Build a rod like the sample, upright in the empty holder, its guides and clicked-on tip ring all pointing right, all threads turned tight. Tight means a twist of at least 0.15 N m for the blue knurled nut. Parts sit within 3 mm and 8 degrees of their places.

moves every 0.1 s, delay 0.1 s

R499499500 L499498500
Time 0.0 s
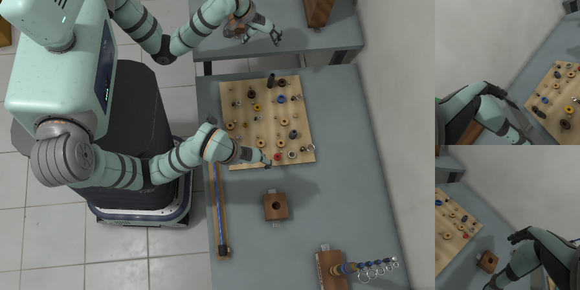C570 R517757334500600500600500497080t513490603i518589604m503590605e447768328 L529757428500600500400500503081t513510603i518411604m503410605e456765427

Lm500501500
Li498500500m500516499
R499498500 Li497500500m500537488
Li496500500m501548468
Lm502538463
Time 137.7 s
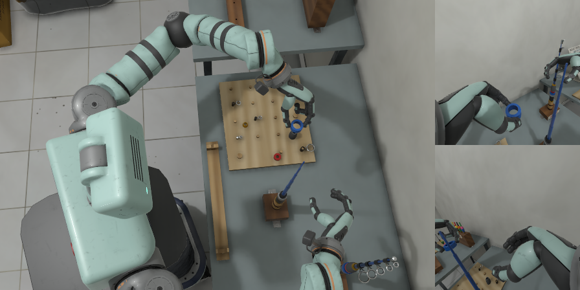C570 R557722303472550582595500532037t513514604i518565605m503565606e513708194 L544714343501582443400500498014t513479605i513442605m505463557e475717411

L495459469e516473476
L496466464t500494499i500506499e516477473
L498475460i501507499
L499488466m500500499
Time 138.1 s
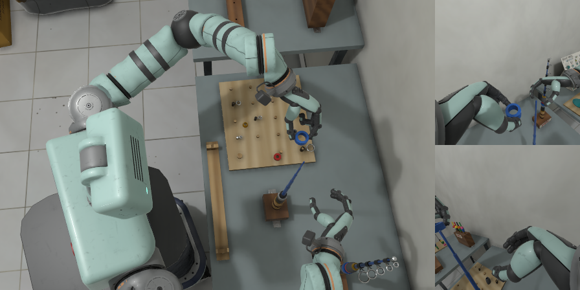C570 R557722303472550582595500532037t513514604i518565605m503565606e513708194 L543699328500582443400499498014t513479605i513442605m505463557e482704399

L499498476500500499500
L499500488i500506499
Lt500495499i500505499
Lm500500501
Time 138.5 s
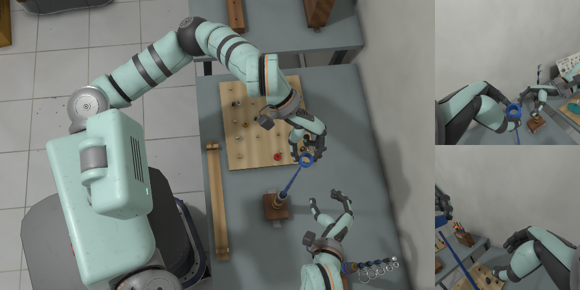C570 R557722303472550582595500532037t513514604i518565605m503565606e514708194 L543698318501582443400500498014t513479605i513442606m505463556e484703395

Lt501495499
L498501501
L498509501
L498520502
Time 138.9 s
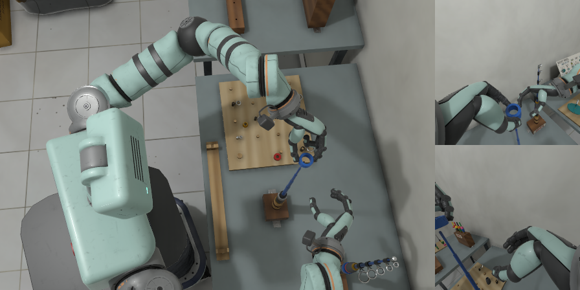C570 R557722303472550582595500532037t513514604i518565605m503565606e513708194 L543699319501582443400500498014t513479605i512442606m505463556e484704396

L498534503
R498500501 L498544502
R497510501 L499548501
R495523501498499499500 L499549500
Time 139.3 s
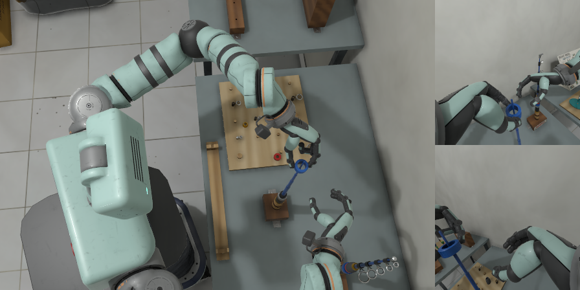C570 R557723303472550582595500532038t513514604i518565605m503565606e513709193 L543715319501582443400500498014t514479605i512442606m505463557e483716401

R493536502496497498500 L498549500e498539505
R492546503494495497500 L498549500
R492550503492495497500 L498550501
R491551503492495497500 L499550501
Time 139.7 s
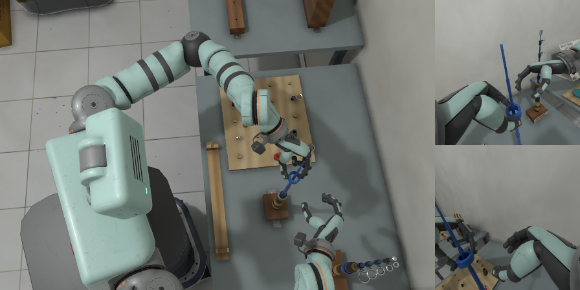C570 R555741303469556577593500537038t513514604i518565605m503565606e516714194 L543738319501582443400500498014t514479605i512442606m505463557e481733403

R490551504492495497500 L499549501
R490550506492495497500 L498548500
R489549509493495497500 L498543500
R489546512493495497500 L498537501
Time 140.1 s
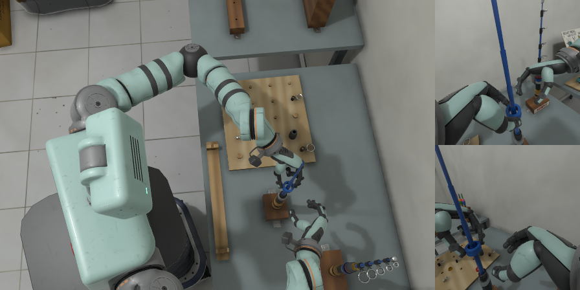C570 R552762305467565569590500544038t513514604i518565605m503565606e519721196 L543758319501582443400500498014t514479605i512442606m505463557e479744403

R490535513495497497500 L499526501t499495499
R493523511497499498500 L499514500
R495511506 L498505500
hold
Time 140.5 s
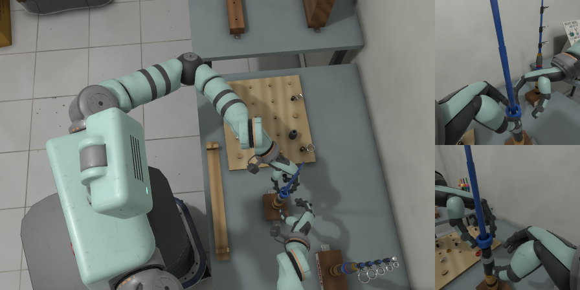C570 R548779310466571562588500548038t513514604i518565605m503565606e523733201 L543770319501582443400500499014t513479605i512442606m505463557e476753402

hold
L499498501
hold
hold
R497503505 L499501501
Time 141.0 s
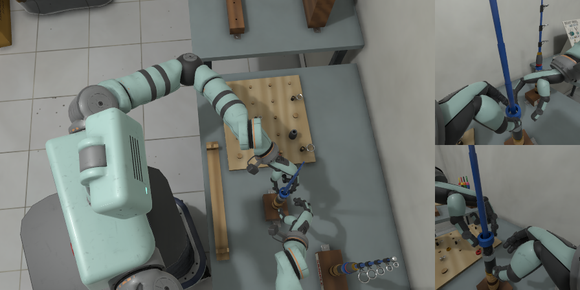C570 R547780310466571562588500548038t513514604i518565605m503565606e523733201 L543771319501582443400500498014t513479605i512442606m505463557e476753402

R495509510 L499504501
R494511512 L499504500500497500500
R493511512 L499503500500493500500
R493510511 L497502500500489500500
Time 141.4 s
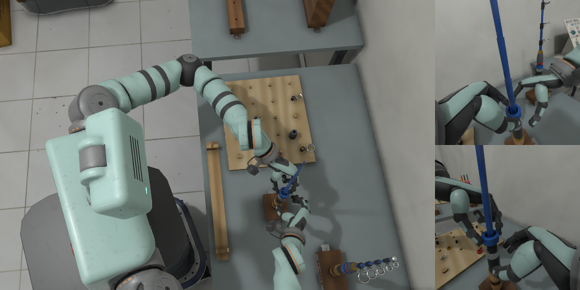C570 R546784314466571562588500548038t513514604i518565605m503565606e525741204 L543772319503582443400500495014t513479605i512442606m505463557e475755402

R494509509t500503500i500498500m500497500 L496500499500485500500
R495505506i500499500m500499500 L497499499500483500500
Rt500507499i499496500m500497499 L498500499500482500500
Rt500502500i500497500m500498500 L497500499500482500500
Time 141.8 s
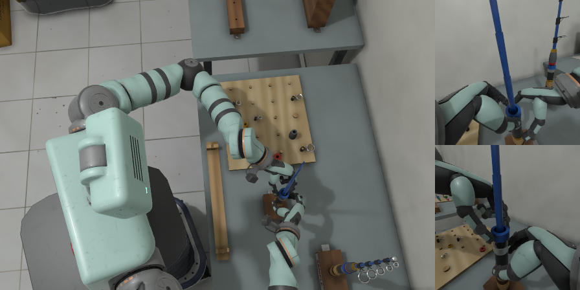C570 R544788317466571562588500548034t513516604i518563605m503563605e525745206 L543773319515582445404500473014t513479605i512442606m505463557e477757398

Rt500503500i500498500 L497500499500483500500t501495499i501506499
Rt500499500i500499500 L497500499500483500500i501505499
Rt500502500i500498500m500499500 L497500499500482500500
Rt500499500i500499500 L497500499500483499500
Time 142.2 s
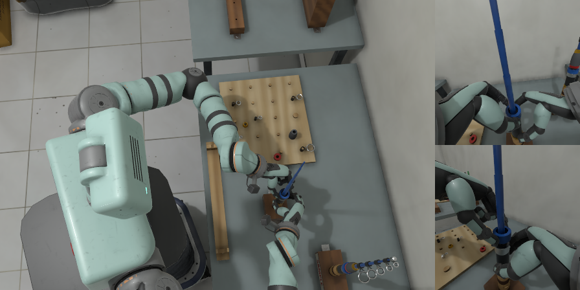C570 R544788317466571562588500548029t513519604i518561605m503561605e525745206 L543774319530582451415500448014t513479605i513442606m505463557e479761391

L498500499500486499500t501494498i501507498
Ri500501500 L498501500500491500500t500494499i500506499m500500499
L498502500
L498501500501499500500
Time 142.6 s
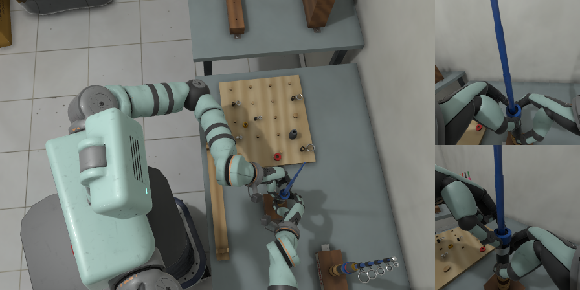C570 R544788317466571562588500548029t513518604i518560605m503561605e525745207 L543775318538582457425500434014t513479605i513442605m505463556e480763387

hold
hold
Rt500502500i500498500m500497500
Rt500504500i500493500m500495500 Lt500495499m500500501
Ri500496500m500495500 Li501505499
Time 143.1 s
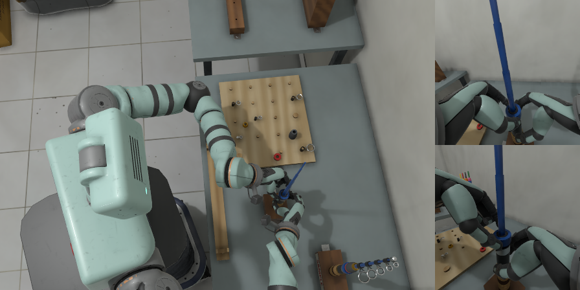C570 R544788317466571562588500548028t513519604i518560605m503559605e525745207 L542775318538582457425500433014t513479605i512442606m505463556e480764386

Rt500504500i500496500m500495500
Ri500501500m500495500 Lm500500501
Rt500501500i500498500m500499500 Lt501494498i501507498
Rt500505499i500495499m500498499
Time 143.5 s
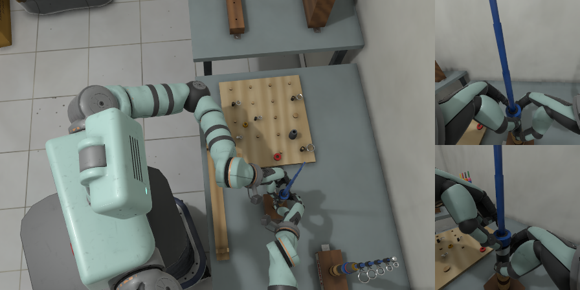C570 R544787317466571562588500548022t513521604i518556605m503555606e525745206 L542775318538582457425500433014t513479605i513443605m505463557e480764386

Rt501510497i500493498m500497498 Lt500494499i500506499m500500499
Li500505499
Rt501511497i499493498m501495498
Lt500493499i501506499
Lt500494499i501505499
hold
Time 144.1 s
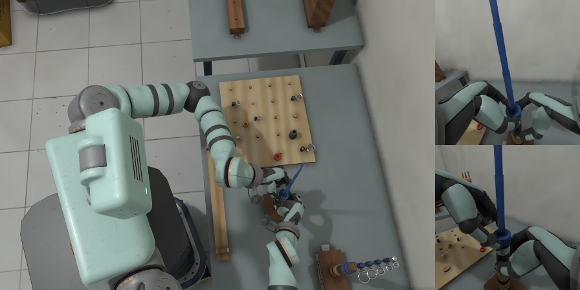C570 R544788317466571562588500548019t513523604i517555605m504555605e525745207 L542775318538582457425500434014t513479605i513442605m505463556e480764386

hold
L500499501500504500500
L500499501500509500500
L500499501500516500500t500493499i501507499
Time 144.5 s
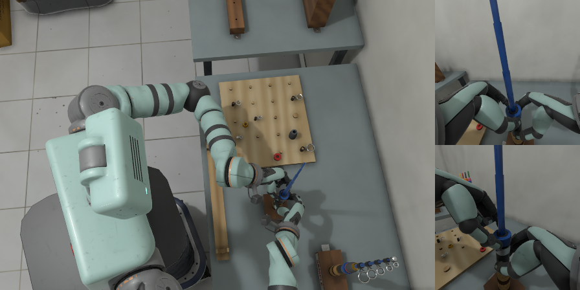C570 R544788317466571562588500548019t513523604i517555605m504555605e525745207 L543775318536582456422500437014t514479605i513442605m505463556e480762389

L501499502500523500500t500492498i501508498m500500499
L501499502499531500500t500490498i501509498
L502500502499538501500t499489497i501510497m500499498
L503500501500543501500t499489497i501511497
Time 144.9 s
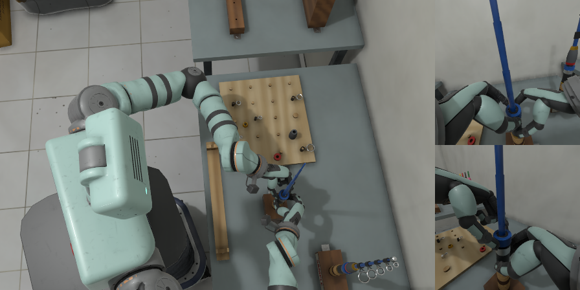C570 R544788317466571562588500548019t513522604i517555605m504554605e525745206 L543776318516582446404500471013t514479605i513443605m505463555e476757400

L503499501500546500500t499488497m500499498
L504499500499546500500
L504499499499546500500
L503498498498544500500
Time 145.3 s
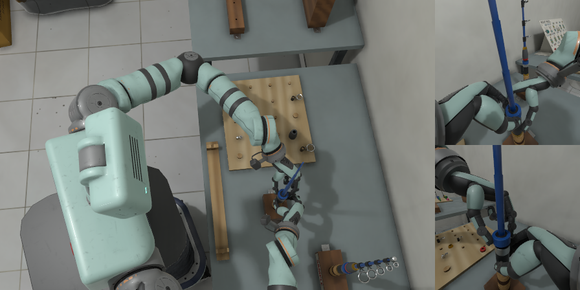C570 R544788317466571562588500548019t513522604i517555605m504554605e525745207 L544776319478583448407499538014t514479604i512443605m505462553e479750399

L501498497498541500500
L500498497499535500500
Rt499511497m500497499 L499498497499528499500t499491498i501509498
L499498498500520499500t500497500i500503500
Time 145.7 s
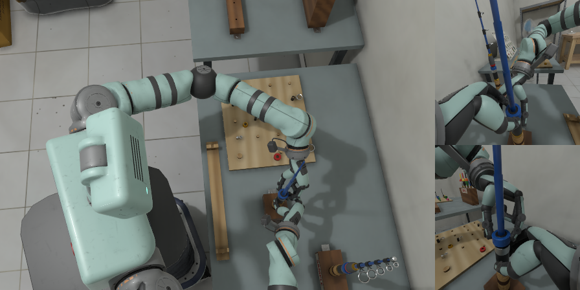C570 R544788317466571562588500548019t514522604i517555605m504554605e525745206 L544775318453582467443500582014t513479604i512443605m505462553e489747384

L498498499501511500500t501501500i500499500
L498499501501502500500t501501500i500499500
L497499501500493500500t500502500i500498500
L497499502500484500500t500503500i500498500
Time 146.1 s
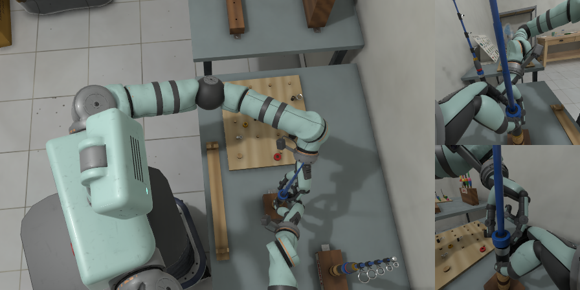C570 R544787317466571562588500548019t513522604i517555605m504554605e525745206 L544775318449582473453500588016t514480605i512441605m505462553e490746382

L497498503500476500500t500503500i500497500
L496499503500468500500
L496499502500462500500t500502500m500501502
L495499502500458500500m500501505e480500533
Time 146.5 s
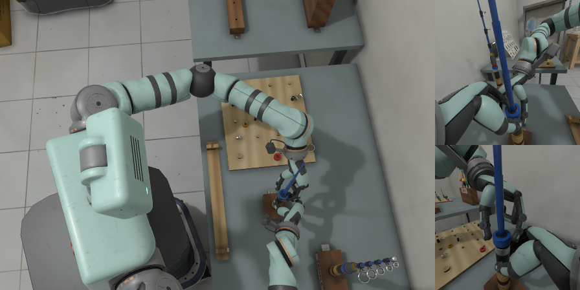C570 R544788317466571562588500548019t513522604i517555605m504554605e525745206 L544776318464582456422499562020t514483605i512438605m505462553e481749397

L494499501500456500500t499501500m500502506e484499524
L494498500500455500500i501500500m500501506e491504511
L496498499500454499500m500500505
L497498499499456499500
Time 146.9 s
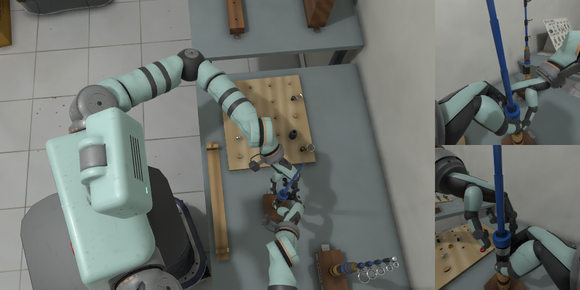C570 R544788317466571562588500548019t512522604i517555605m504554605e525745206 L543776318499583444400499501020t513484605i512437605m505464559e477751403

L498497499499459499500t500497500i500503500
L498498499500465499500t500494500i500505500m500500501
L498498499501471500500i500505500
L498499499501480500500t500495500i500505500
